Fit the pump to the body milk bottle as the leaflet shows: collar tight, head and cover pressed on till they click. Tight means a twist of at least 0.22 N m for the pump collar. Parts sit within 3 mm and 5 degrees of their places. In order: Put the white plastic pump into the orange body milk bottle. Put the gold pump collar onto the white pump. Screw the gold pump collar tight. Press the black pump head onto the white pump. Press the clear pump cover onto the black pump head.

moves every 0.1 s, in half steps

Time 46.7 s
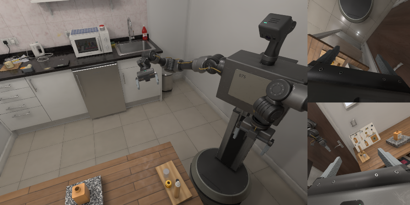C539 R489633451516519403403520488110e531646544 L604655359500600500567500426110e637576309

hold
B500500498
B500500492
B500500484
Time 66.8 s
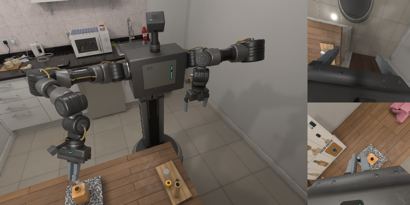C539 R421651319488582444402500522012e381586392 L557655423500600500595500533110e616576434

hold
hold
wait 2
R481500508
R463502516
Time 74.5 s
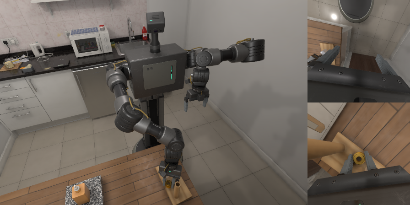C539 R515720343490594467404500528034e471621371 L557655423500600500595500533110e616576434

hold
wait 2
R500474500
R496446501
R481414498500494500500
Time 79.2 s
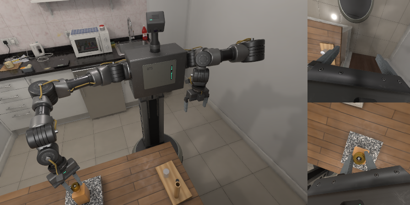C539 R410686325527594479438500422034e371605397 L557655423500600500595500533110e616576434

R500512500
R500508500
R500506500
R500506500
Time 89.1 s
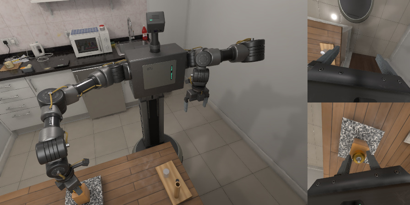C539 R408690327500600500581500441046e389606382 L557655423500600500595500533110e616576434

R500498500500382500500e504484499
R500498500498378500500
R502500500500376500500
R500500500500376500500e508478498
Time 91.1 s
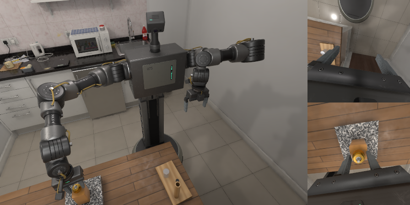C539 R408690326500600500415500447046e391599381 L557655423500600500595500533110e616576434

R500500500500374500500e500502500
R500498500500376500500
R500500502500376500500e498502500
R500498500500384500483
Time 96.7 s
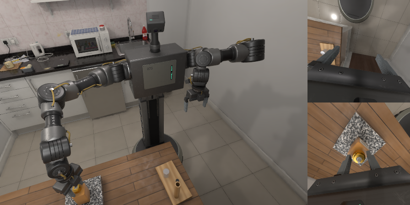C539 R408691326500600500519500598046e391600381 L557655423500600500595500533110e616576434

R500500502500378500500
R500500502500378500500e498504500
R500498500500378500500
R500500500500378500500e498504500
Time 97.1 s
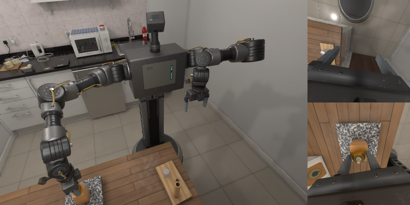C539 R408691327500600500438500579046e391600381 L557655423500600500595500533110e616576434

R500500500500376500500
R500500500500378500500e498506500
R500498500500378500500
R500500502500380500500e497500503
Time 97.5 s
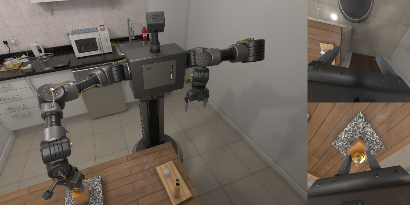C539 R408691327500600500400500505046e391600381 L557655423500600500595500533110e616576434

R502498500500378498500
R500500500500378500500e498504500
R500500500500378500500
R500500500500378500500e500500500
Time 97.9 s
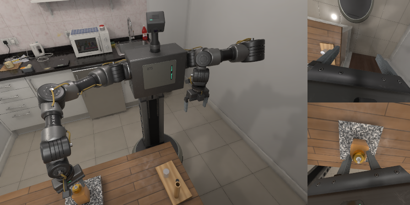C539 R408691327500600500431500427046e391600381 L557655423500600500595500533110e616576434

R500498500500376500500
R500500500500378500500e497500503
R500500500500384500482
R500500500500426500500
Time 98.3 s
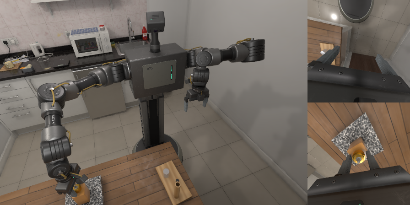C539 R408691327500600500506500400036e391599381 L557655423500600500595500533110e616576434

R500498500500470500500
hold
R500498502500508500500
R500498502500548500500
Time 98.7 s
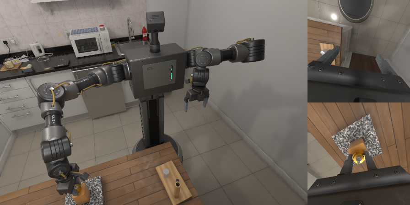C539 R408691327500600500507500400034e391599381 L557655423500600500595500533110e616576434

R500498500500592500500
R500500500500616498500
R500500500500622500500
R500500500500622500500
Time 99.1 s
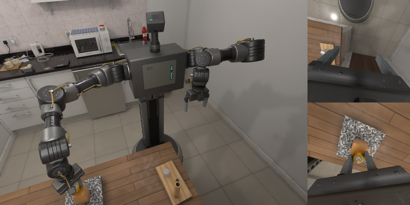C539 R408691327500600500433500425034e390603381 L557655423500600500595500533110e616576434

R500500500500620500500
R500500500498622500500e495504503
R500500500498622500500
R500500500500622500500e500500500
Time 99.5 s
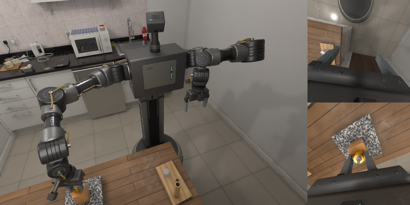C539 R408691327500600500400500501034e389605382 L557655423500600500595500533110e616576434

R500498500500620500500e500498500
R502500500500622500500
R502500500500622500500e502496500
R500500500500622500500
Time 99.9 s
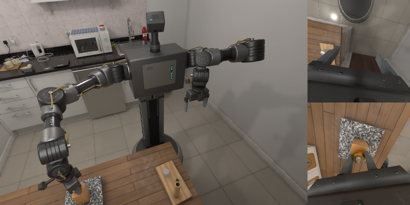C539 R408691327500600500435500576034e389605381 L557655423500600500595500533110e616576434

R500500500500622500500e502496500
R500500500500622500500
R500500500500622500500e500498500
R500498500500622500500
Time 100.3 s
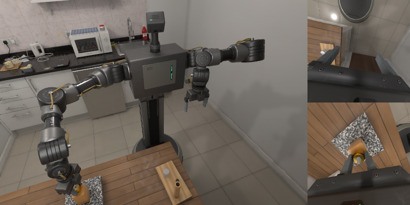C539 R408691327500600500515500599034e389605381 L557655423500600500594500533110e616576434

R500500500500620500500e500498500
R500500500500620500500e502496500
R500500500500622500500
R500500500500622500500e500502500
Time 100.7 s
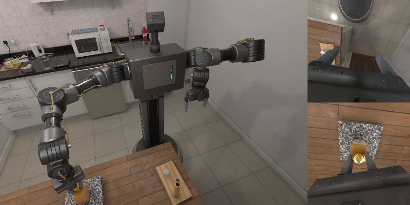C539 R408691326500600500584500554034e390605381 L557655423500600500595500533110e616576434

R500500500500618500500
R500498502500600500500e497496503
R500498502500578500500e498490502
R500498500500564500500
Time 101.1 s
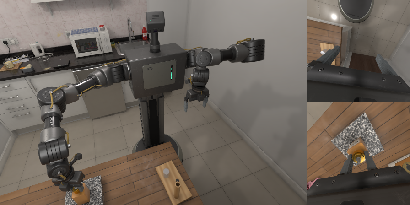C539 R408692327500600500600500491034e389604381 L557655423500600500595500533110e616576434

R500498500500562500500
R500498500500562500500
R500498502500564500500
R500498502500566500500
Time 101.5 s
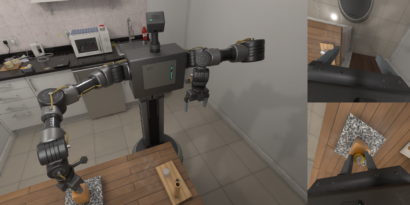C539 R408692326500600500589500455035e389606381 L557655423500600500595500533110e616576434

R500498500500486500500
R500500500500460500500
R500500500500474500504
hold
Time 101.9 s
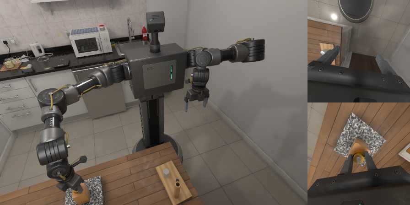C539 R408691326500600500592500461034e389606381 L557655423500600500595500533110e616576434

hold
R500500500500498500515
R500496500500498500513
R500474500e502474502
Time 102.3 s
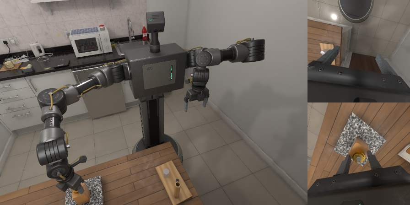C539 R408691326500600500592500461047e389606381 L557655423500600500595500533110e616576434

R502448502498498500500e499456506
R515424503498488500500e504442507
R530418508500472502500e515440503
R558446512500444502500e523454495
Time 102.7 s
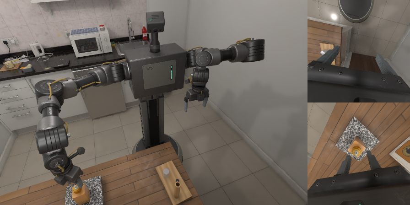C539 R412677327500600499597500474047e390596383 L556655423500600500595500533110e616576434

R579488516502422502485e530476487
R592520517502410500500e537492480
R593530515502408500500e539496479
R594530517500408500500e542498479
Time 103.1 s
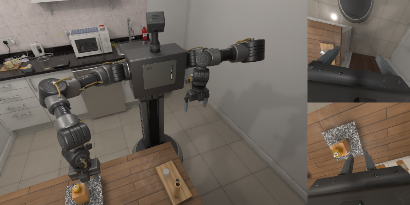C539 R430680330499600500593501536032e397592379 L557655423500600500595500533110e616576434

R594528519500406500500e550502475
R594528519500406500500e554498476
R594530517502408500500
R592530517502410500500
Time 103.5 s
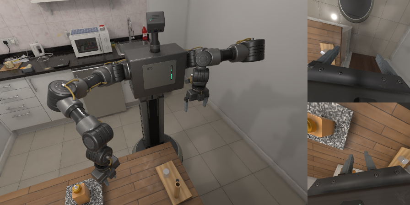C539 R449686334499600500552500586032e408592374 L557655423500600500595500533110e616576434

R594530517502408498500e559516477
R594528517500408498500e563516478
R592528517500408498500
R594528519500406500500
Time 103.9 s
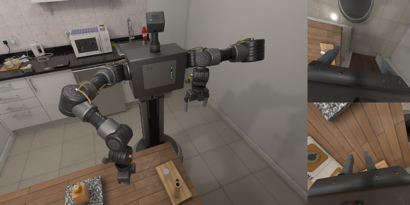C539 R468692338500600500489500599032e422595370 L556655423500600500595500533110e616576434

R594530517500408500500e576520484
R594530517500408500500e579522487
R592530517500408500500
R592530517500408500500
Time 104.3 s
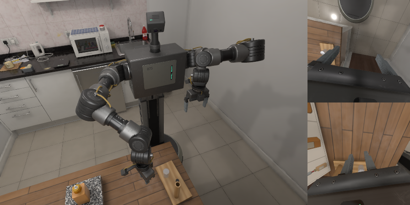C539 R487698341499600500431499572032e438598367 L557656423500600500595500533110e616576434

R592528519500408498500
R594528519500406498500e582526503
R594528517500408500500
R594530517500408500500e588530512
